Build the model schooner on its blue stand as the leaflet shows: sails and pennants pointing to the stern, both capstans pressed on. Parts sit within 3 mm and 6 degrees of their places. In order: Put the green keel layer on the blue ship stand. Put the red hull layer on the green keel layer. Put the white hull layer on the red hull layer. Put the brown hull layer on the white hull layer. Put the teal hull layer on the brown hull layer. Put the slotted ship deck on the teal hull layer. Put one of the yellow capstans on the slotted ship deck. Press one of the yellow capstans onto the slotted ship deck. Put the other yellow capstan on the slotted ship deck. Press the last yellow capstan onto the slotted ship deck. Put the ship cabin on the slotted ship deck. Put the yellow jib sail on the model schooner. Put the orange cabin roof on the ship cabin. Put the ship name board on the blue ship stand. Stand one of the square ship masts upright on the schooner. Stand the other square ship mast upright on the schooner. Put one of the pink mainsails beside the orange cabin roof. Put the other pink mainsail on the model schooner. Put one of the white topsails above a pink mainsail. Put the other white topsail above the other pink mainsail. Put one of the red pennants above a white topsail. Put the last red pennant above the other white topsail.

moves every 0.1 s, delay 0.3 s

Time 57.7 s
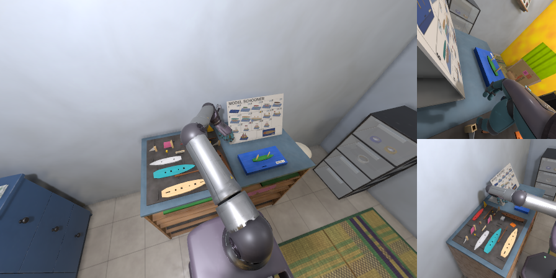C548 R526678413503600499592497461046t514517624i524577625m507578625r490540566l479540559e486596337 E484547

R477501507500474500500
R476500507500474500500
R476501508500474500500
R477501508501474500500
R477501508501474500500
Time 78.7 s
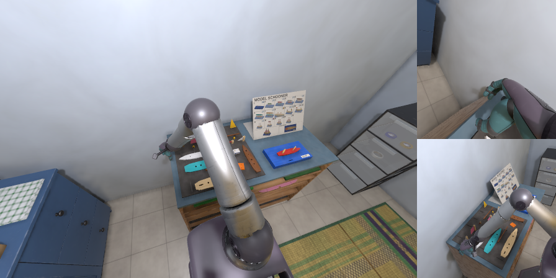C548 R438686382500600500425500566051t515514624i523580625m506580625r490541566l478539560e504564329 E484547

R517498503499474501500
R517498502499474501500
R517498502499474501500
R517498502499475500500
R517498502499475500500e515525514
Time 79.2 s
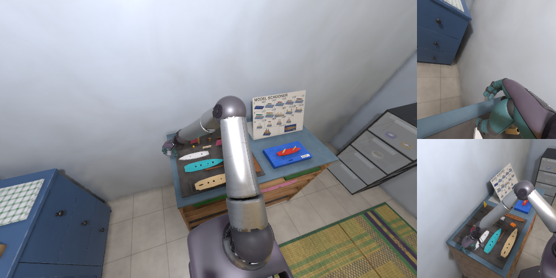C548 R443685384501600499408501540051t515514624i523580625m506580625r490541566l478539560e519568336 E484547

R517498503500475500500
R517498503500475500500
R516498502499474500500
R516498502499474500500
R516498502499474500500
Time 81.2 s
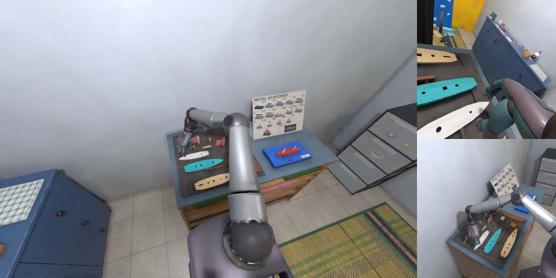C548 R468682389504600499448501414051t515514624i523580625m506580625r490541566l478539560e526594348 E484547

R517498500499475499500
R517498500499475499500
R516498500499474500500
R517498501500474500500
R516499501500475500500
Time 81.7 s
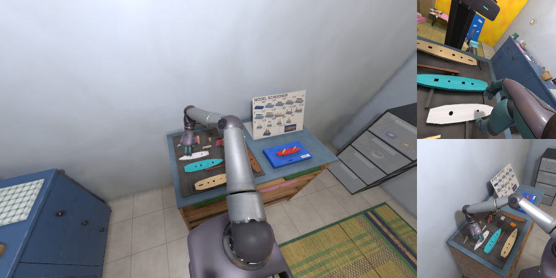C548 R475681390505600499481500402051t515514624i523580625m506580625r490541566l478539560e521597348 E484547

R515505501500477499500
R513511500500481499500
R509516499500487500500
R505517498500493500500
R503515497
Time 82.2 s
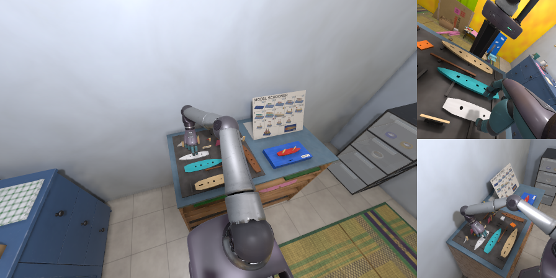C548 R480681391505600500515499401051t515514624i523580625m506580625r490541566l478539560e517597348 E484547

R502511497
R502507497
R502504498
hold
hold
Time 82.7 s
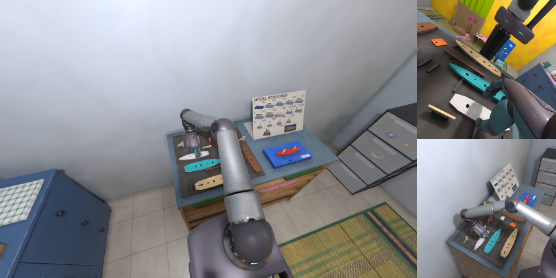C548 R482686391505600500523499403051t515514624i523580625m506580625r490541566l478539560e516600348 E484547

hold
hold
Rt500497501i500504501m500496498
Rt500489501i497512501m499479488
Rt500481500i495517500m499467469
Rt500480499i494520498m500471460
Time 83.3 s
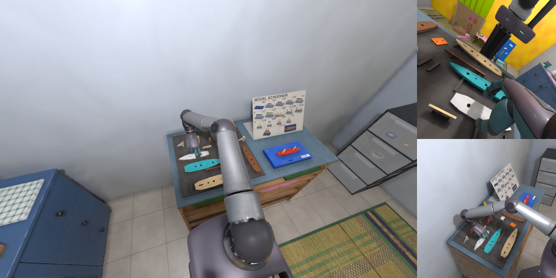C548 R482687392505600500523499403052t515513624i523581625m506579625r490541566l478539560e516600348 E484547

Rt500485498i494514498m501485467
hold
Rt500497499m500498493
Rm500500495
R501499497t500505501i500495501m500501496
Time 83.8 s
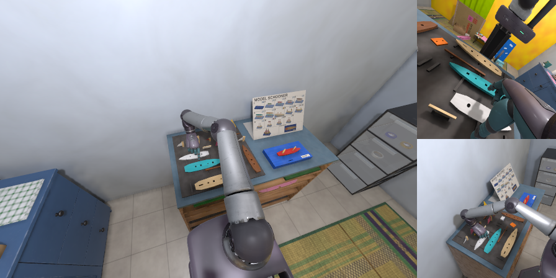C548 R482687392505600500523499403069t515490624i516605624m506543581r490541566l478539560e516600348 E484547

R501493497t500516501i500488501
R501486497t500515500i500488501
R501479498t500512496i500492499
R501476498t500510489i500492489
R501478498t500511484i500490484
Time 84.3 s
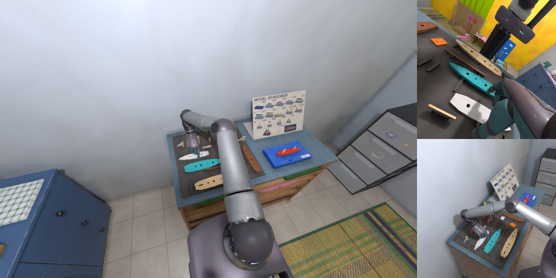C548 R482686391506600500523499403051t515501624i515592626m506543574r490541566l478539560e516599348 E484547

R502482498t501508490i501492489
R502489498t500505499i501494497m500500499r500500499l500500499
Rt500501497i501498496m501500500r500499500l501500500
Rt499504498i500495498m500500499r500500499l501500499
Rt500511496i501490497m500500497r500500497l500500498
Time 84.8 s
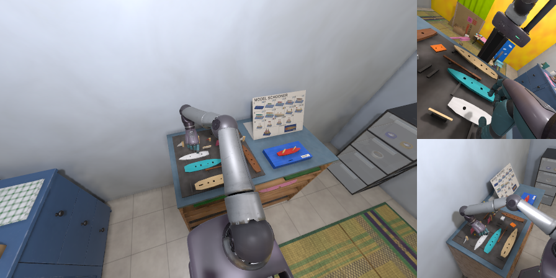C548 R482678392505600500523499403030t516516611i516579613m506544574r490541566l478539559e517595347 E484547

Rt500499498i500502498m500500501r500500501l500500501
Rt501502497i501499496m500500501r499500500l500500501
Rt500493499i499507498m500500502r500500502
B500501500
Ri499504501 B500509499
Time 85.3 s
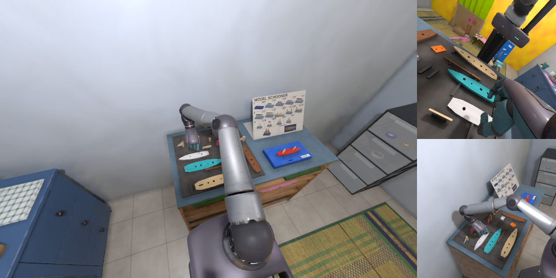C548 R482677392505600500523499403024t516520607i517574608m506543574r490540565l479539559e517594347 E484547

R501500497 B500525497
B499540496
B499546496
B499540496
B500526497
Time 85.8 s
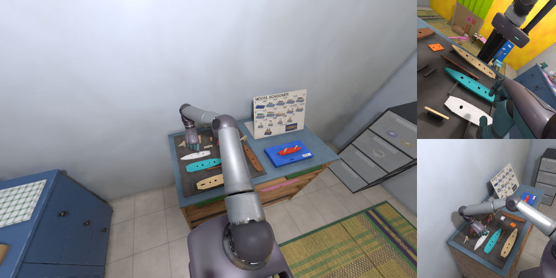C548 R481678391505600500523499403030t516516607i516578608m506543574r490540566l479539559e516594347 E484547

hold
hold
hold
hold
hold
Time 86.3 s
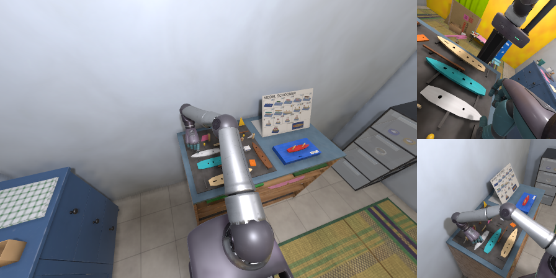C548 R483677392505600500523499403030t516516607i516578608m506543574r490540566l479539559e518594347 E484547

hold
hold
hold
R508506500499498502500
R515514502498497503500
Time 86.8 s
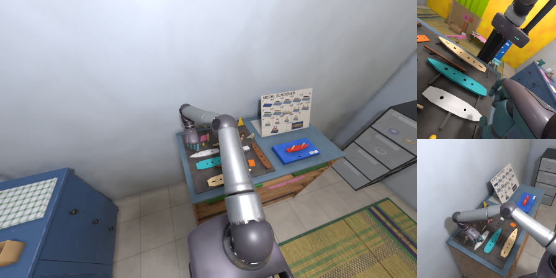C548 R482677391505600500523499403030t516516607i516578608m506543574r490540566l479539559e517594347 E484547

R518523504498496504500
R517529503498496504500
R512528501
R507523499
R504515498
R502510498
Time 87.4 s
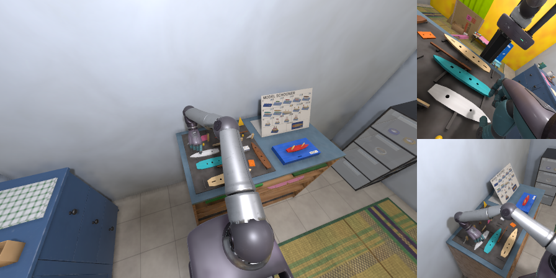C548 R486684393502600498527498404030t516516607i516578608m506543574r490540566l479539559e519600349 E484547

hold
R501504497
hold
hold
hold
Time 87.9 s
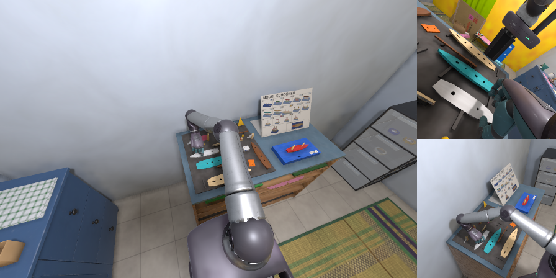C548 R487690393501600498528498404030t516516607i516578608m506543574r490540566l479539559e519603349 E484547

hold
R502508498
R502516498500500501500
R501523498
R501525497
R501521497
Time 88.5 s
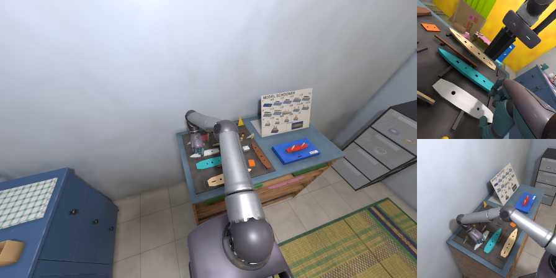C548 R487691393501600498528498404030t516516607i516578608m506543574r490540566l479539559e519604349 E484547

R502516496
R502510497
hold
R501502497
hold
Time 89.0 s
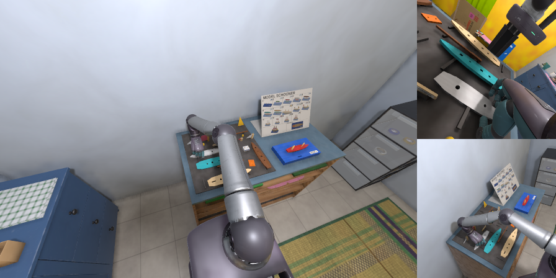C548 R487699393500600498528498404030t516516607i516578608m506543574r490540566l479539559e517609350 E484547

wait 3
R501500497
hold
hold
R501500497t501505500i501495500
hold
Ri501495500
Rt500503500i500495500
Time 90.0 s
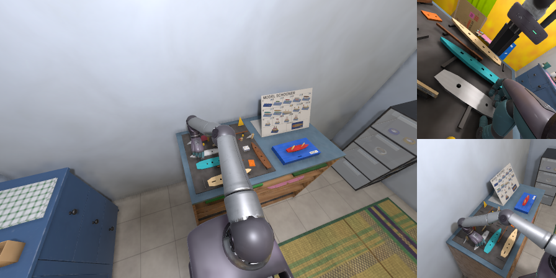C548 R487700393500600498528498404029t516517607i516577608m506543574r490540566l479539559e517610350 E484547

Rt500500499i500499500
Rt500503498i501495498m500500499r500500499l500500499
Rt501509497i502491496m500500497r500500497l500500497
Rt501513497i502487495l501500497
R501499497m500500497r500500497
R501498497t501515496i502486496m500500497r500500497l501501498
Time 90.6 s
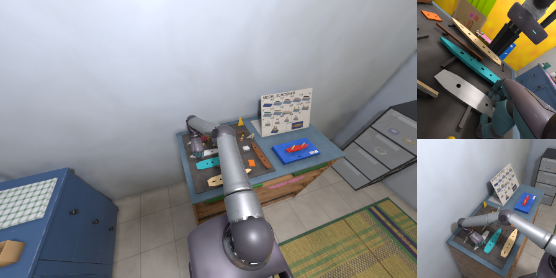C548 R487700393500600498528498404022t516520606i517572607m506544574r490540566l479539559e517610350 E484547

R501496497m500500497l500500498
R501495497t501516495i502486495m500500497r500500497l500500498
R502493497m500500497r500500497l500500498
R502492497
R502491497m500500497r499501498l500501498
